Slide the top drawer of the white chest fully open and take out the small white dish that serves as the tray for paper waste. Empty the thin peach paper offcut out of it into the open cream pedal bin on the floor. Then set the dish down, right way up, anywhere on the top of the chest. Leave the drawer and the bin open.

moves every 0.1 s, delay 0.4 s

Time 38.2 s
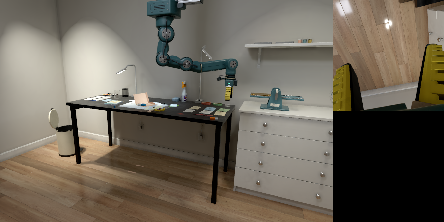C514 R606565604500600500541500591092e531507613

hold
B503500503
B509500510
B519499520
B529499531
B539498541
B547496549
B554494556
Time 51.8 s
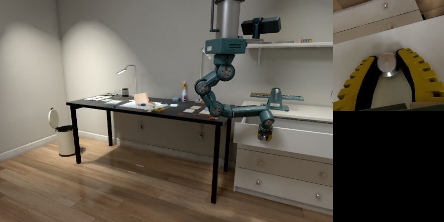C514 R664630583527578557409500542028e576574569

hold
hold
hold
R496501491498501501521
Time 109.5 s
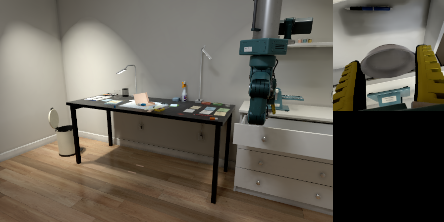C514 R676587599518588543408500539076e627574522

B524467493
B522470493
B520474494
B518478495
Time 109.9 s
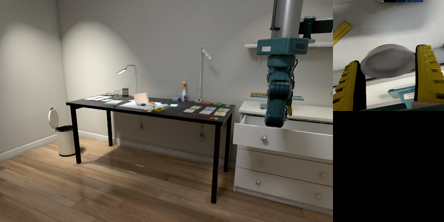C514 R695587590519588543409500541076e641574515

B515481496
B512484497
B509488497
B506492498
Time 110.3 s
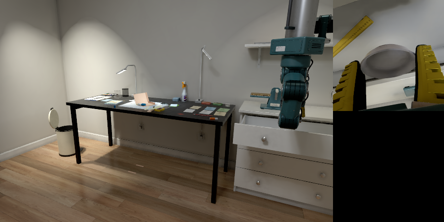C514 R711587582520588543410500543076e658574507

B504495499
hold
hold
hold
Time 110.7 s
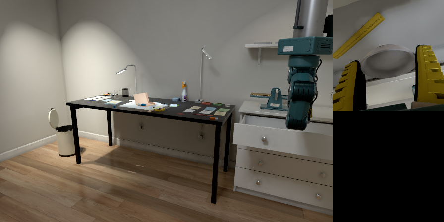C514 R717587578521588542410500544076e664574504

hold
hold
R509500508500501500500
R520500517500502500500
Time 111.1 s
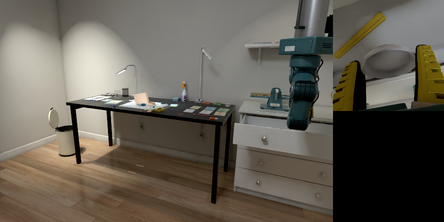C514 R718587578521588542410500544076e664574504

R530498526500503500500
R536498530500503499500e524507545
R539499533500503499500e528504546
R540499535500504499500
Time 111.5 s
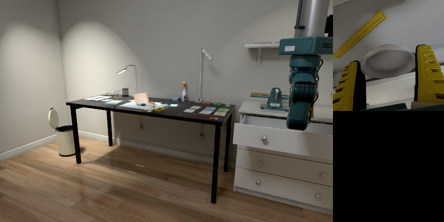C514 R722588582521588542411500545076e666575510

R541498535501504499500
R541499535501504499500
R541499535500504500500
R540499535500504500500
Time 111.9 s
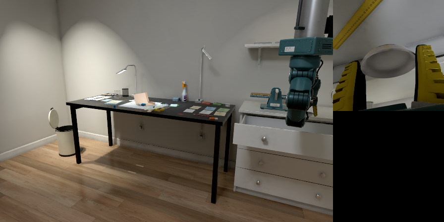C514 R738587595523589540413500549076e678576530

R541499536501504499500
R540500535501504499500
R540499535501504499500
R541499535500504499500
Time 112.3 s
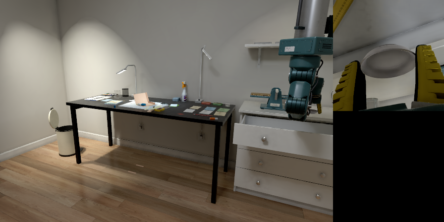C514 R755587610524589539416499554076e691572546

R541500535500504499500
R540500536501504499500
R539501534501504499500
R537504532501503499500
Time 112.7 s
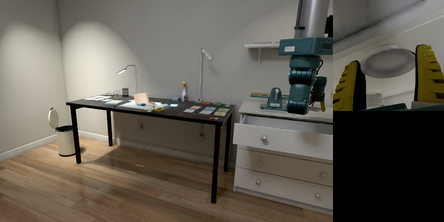C514 R770587623527589538419499558076e700567557

R529512525501502499500
R519520516500502499500
R509524508
R503522504
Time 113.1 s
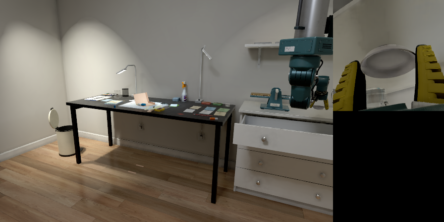C514 R789587640529589536422499563076e715551573

R500520502
R499516501
R500509501
R500503500
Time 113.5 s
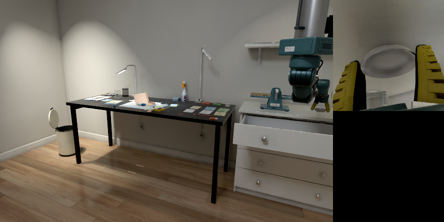C514 R795596644530589535423500564076e719548577

R500502499500500500500
hold
R500502499500500500518
hold
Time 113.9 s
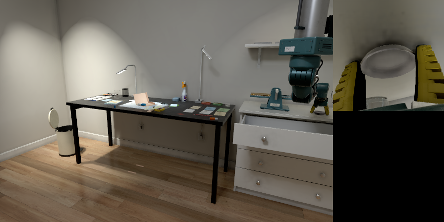C514 R795600644530588536423500564076e718550577

hold
hold
R499497500
R498487498
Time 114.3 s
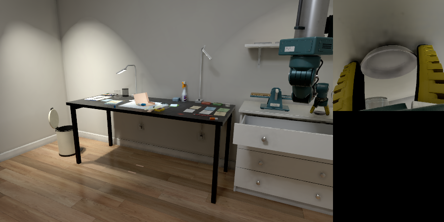C514 R795600644530588536423500564083e718550577

R496474495501500500500
R491463489502500498500
R484460481503500497500
R478464475505500496500
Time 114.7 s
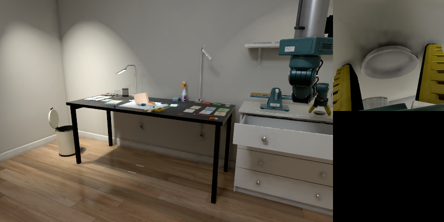C514 R794600644530588536423500564092e718550577

R477469473506500496500
R480478476505500496500
R486485483503500497500
R493493492
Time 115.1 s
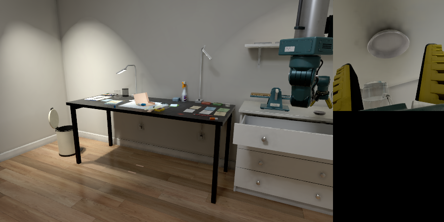C514 R788582637534585541423500564092e712555569

R498497498
hold
hold
hold
